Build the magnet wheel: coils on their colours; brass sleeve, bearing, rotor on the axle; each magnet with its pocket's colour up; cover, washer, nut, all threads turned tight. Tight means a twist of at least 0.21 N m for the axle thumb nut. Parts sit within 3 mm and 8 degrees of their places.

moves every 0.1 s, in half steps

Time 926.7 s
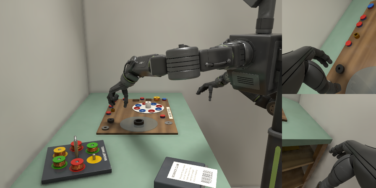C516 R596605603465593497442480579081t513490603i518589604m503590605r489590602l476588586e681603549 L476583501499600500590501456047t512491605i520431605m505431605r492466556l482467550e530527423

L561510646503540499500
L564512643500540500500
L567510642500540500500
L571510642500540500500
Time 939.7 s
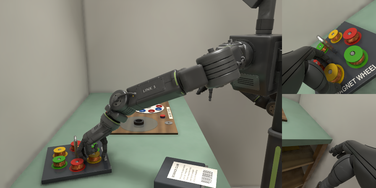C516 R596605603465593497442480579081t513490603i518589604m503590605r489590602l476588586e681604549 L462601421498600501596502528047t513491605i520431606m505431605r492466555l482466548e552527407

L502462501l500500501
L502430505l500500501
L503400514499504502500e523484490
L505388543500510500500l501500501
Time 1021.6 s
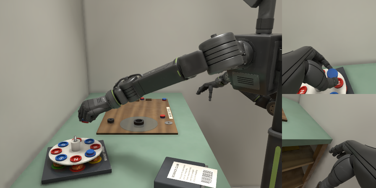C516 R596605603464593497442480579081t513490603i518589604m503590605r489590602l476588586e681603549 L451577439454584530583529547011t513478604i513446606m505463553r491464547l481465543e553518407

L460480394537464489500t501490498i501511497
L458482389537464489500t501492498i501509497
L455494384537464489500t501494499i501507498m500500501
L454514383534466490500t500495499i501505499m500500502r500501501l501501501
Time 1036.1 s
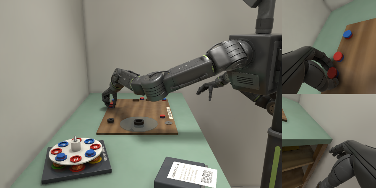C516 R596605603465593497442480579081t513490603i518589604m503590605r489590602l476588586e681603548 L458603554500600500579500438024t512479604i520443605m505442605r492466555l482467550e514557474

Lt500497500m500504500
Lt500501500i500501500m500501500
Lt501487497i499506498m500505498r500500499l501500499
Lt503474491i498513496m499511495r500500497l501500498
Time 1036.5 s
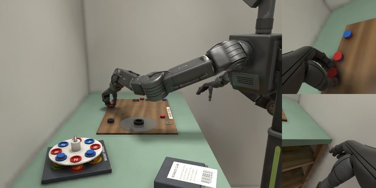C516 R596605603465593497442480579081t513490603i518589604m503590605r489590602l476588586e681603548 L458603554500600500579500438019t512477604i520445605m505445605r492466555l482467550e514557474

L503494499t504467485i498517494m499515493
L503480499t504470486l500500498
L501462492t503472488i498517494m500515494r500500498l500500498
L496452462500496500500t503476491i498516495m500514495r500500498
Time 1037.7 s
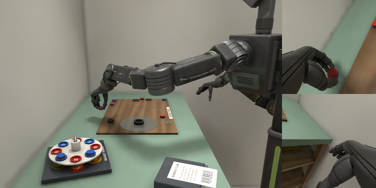C516 R596605603464593497442480579081t513490603i518589604m503590605r489590602l476588586e681603548 L451592515500600501590500455019t512478604i520445605m505446605r492465548l482466544e516543446

L474486352500472500500t502487496i499507498m500505498
L472486352498470499500t502485496m500506498r500499499l500499499
L472484352498470499500i499508498m500507498r500499499
L472484352498470499500
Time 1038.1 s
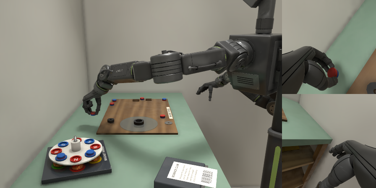C516 R596605603464593497442480579081t513490603i518589604m503590605r489590602l476588586e681603549 L446591492500600500595500470018t513476604i520445605m505446605r492464547l482465543e521532435

L472484352500470500500t501487497m500506498
L472484352500470500500t501488497i499507498
L472484352500470500500t501490497i499506498m500504498
L474484352499470502500t501492498i499504499m500503499
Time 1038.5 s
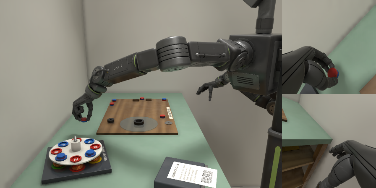C516 R596605603464593497442480579081t513490603i518589604m503590605r489590602l476588586e681603549 L441589470500600501599500485018t512477604i520446605m505446605r492464547l482465543e525521429

L472484352499472502500t501493498e518472481
L473484350497472501500
L473484350498474499500
L475486350498476499500l500500501
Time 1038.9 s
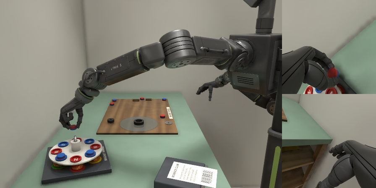C516 R596605603464593497442480579081t513490603i518589604m503590605r489590602l476588586e681603548 L437587447500600500600500500019t512477604i520445605m505446605r492464547l482465543e528517426

L474486352500478500500t501491498i499505499
L476494359499482502500t501490498m500504499l501500500
L477504373499484502500i499506499l500500499
L483520405m500504498
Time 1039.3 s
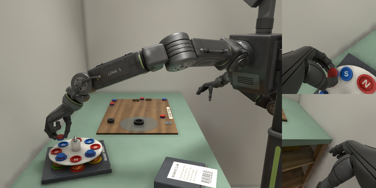C516 R596605603464593497442480579081t513490603i518589604m503590605r489590602l476588586e681603548 L433587426500600501600500510018t513477604i520445606m505446605r492464547l482465543e528519426

L490532442497492501500t501492498i499505498
L498528473t500494499i499504499m500503499l500500501
Lt500496499i500503499m500502499r500500501l501501502
Lt500494498r500501502
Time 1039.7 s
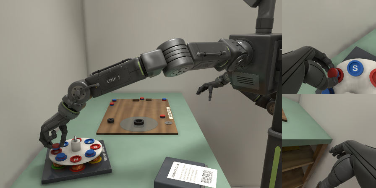C516 R596605603465593497442480579081t513490603i518589604m503590605r489590602l476588586e681603549 L432591420500600500599500512019t512478605i520445605m505446605r492464548l482465544e526523428

hold
hold
Lt501491498i499505499m500504499
Lt502486497i498507498m500506498r500499499l500500499
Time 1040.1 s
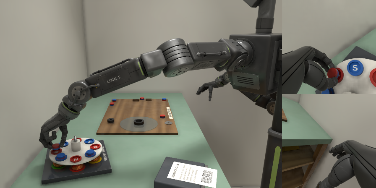C516 R596605603465593497442480579081t513490603i518589604m503590605r489590602l476588586e681603549 L432591420500600500599500512019t512477604i520446605m505446605r492465549l482466545e526523428

Lt502485496i498508497m500507497r500499498l500499499
L504498501
L503498503t502488497i499507498m500506498l500499499
Lt502489497
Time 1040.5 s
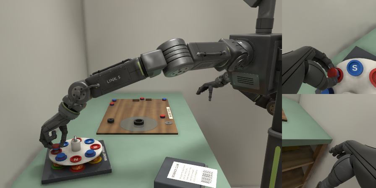C516 R596605603465593497442480579081t513490603i518589604m503590605r489590602l476588586e681603549 L432591421500600500599500512018t512477604i520446605m505446605r492464548l482465543e526523428

hold
Lt501489497m500505498
Lt501490498i499506499
Lt501491498m500504499
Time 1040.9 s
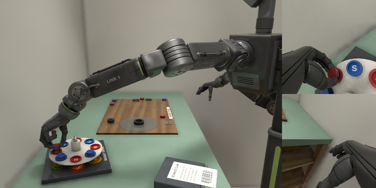C516 R596605603465593497442480579081t513490603i518589604m503590605r489590602l476588586e681603548 L432591421500600500599500512018t513477604i520446606m506446605r492464547l482465543e526523428

Li499505499
L503500499502500501500t500493498m500503499
L503504499t500494499i500503499m500502499r500500501l500501501
L503508499504500501500t500496499m500501499r500501502
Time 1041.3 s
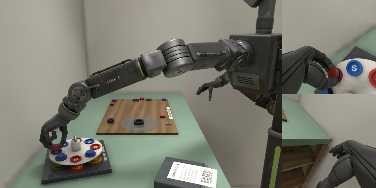C516 R596605603465593497442480579081t513490603i518589604m503590605r489590602l476588586e681603548 L432592421500600500599500512019t512478604i520446606m506446605r492464548l482465543e526524428

L503510499i500502499r500501503l501501502
L503510499t501496500m500501500l501501503
L503510499t501494499i499503499m500503500
L503508499t501490498i499505499m500504499l500500501
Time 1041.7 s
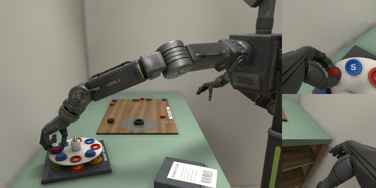C516 R596605603465593497442480579081t513490603i518589604m503590605r489590602l476588586e681603549 L431594421499600501599500512019t512478605i520445605m506445605r492465551l482466546e525525428

Lr500499498l500499498
Lt501493498i500504499m500503499
Lt500498500i500501500m500501500r500500499l500500499
Lt500499500m499500500r500501502l500501502
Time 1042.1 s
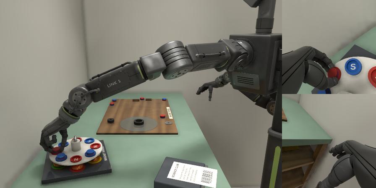C516 R596605603465593497442480579081t513490603i518589604m503590605r489590602l476588586e681603549 L432594421499600501599501512020t512478605i520445606m506446605r492465549l482466545e525525428

Lr500501504l500501503
Lr500501504l501501503
Lt500499500i500501500r500500501l500500501
Lt500499500i501500500m501500500r500500498l500500499
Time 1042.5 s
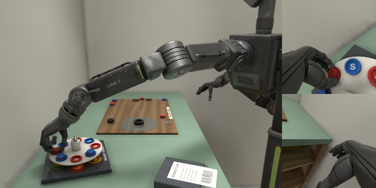C516 R596605603465593497442480579081t513490603i518589604m503590605r489590602l476588586e681603548 L432594421499600501599501512021t512479605i520445606m505445605r492466553l482467547e525525428

Lt500501500i500499500m501499500r500499498
Lt500502500i500498500m501498500r500500498
Lt500503500i499497500m500497500l500500499
Lt500503500i500497500m500496500r500500499
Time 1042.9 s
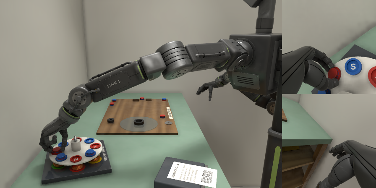C516 R596605603465593497442480579081t513490603i518589604m503590605r489590602l476588586e681603548 L432594421499600501599501512025t512481605i520443606m506444605r492465550l482467546e525525428

Lt500504500i500494500m500492500r500500501l500500501
Lm500492500r500500503
Lt501502499m500496500
Lt501500499r500500503l500500501
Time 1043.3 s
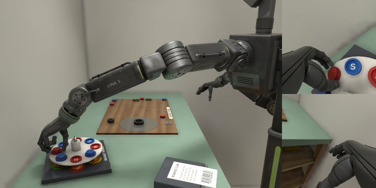C516 R596605603465593497442480579081t513490603i518589604m503590605r489590602l476588586e681603548 L431594421499600501599500512034t512484605i520438606m506436605r492465553l482467547e525525428

Lm500502500l500500501
hold
L504488501r500501502l501500503
L503470503
L506458522500504500500
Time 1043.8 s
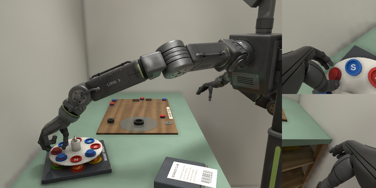C516 R596605603465593497442480579081t513490603i518589604m503590605r489590602l476588586e681603549 L432592421499600501599500512033t513483604i520437606m506438605r492466556l482467550e525525428

L513454555500508500500
L522464592500512500500
L525478622500516500500
L530490638500518500500
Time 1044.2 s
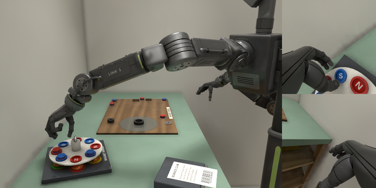C516 R596605603465593497442480579081t513490603i518589604m503590605r489590602l476588586e681603548 L434588434500600501600500506033t513483604i520437606m506438605r492467556l482467550e528519426

L530498647500520500500
L530500647500522500500
L532502648500526500500
L532502648502526501500
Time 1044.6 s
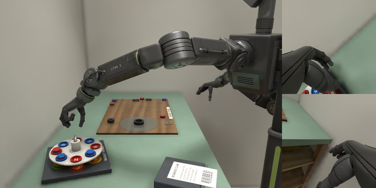C516 R596605603465593497442480579081t513490603i518589604m503590605r489590602l476588586e681603548 L438588457500600500600500494033t513483604i520437606m506438605r492467556l482467550e527518427

L532502648502528501500
L530502647502528501500
L530502647500530500500
L530502647500530500500
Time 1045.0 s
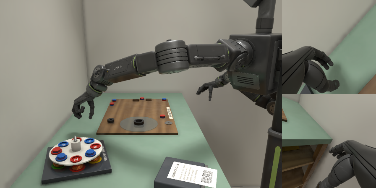C516 R596605603465593497442480579081t513490603i518589604m503590605r489590602l476588586e681603548 L442589479500600500598500479033t513483604i520437606m506438605r492467556l482467550e524523430

L530502647500530500500
L530502647502530501500
L530502647502530501500
L532502648502530501500
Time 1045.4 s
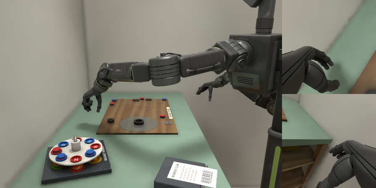C516 R596605603465593497442480579081t513490603i518589604m503590605r489590602l476588586e681603548 L447589502500600501593500464033t513483604i520437606m506438605r492467556l482467550e520534437

L532502648500530500500
L532502648500528500500
L530502647499528502500
L530502647499526502500
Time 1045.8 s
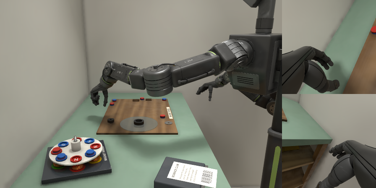C516 R596605603465593497442480579081t513490603i518589604m503590605r489590602l476588586e681603548 L451590525500600500587500450033t513483604i520437606m506438605r492467556l482467550e515545449

L530502647499526502500
L532502648500524500500
L531500650502522501500e489526620
L532506644502520501500
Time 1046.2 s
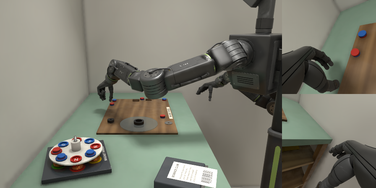C516 R596605603465593497442480579081t513490603i518589604m503590605r489590602l476588586e681603548 L455591547501600500580499440033t513483604i520437606m506438605r492467556l482467550e513552467

L528514636501518503500
L524526608499514502500
L517536571
L511534537
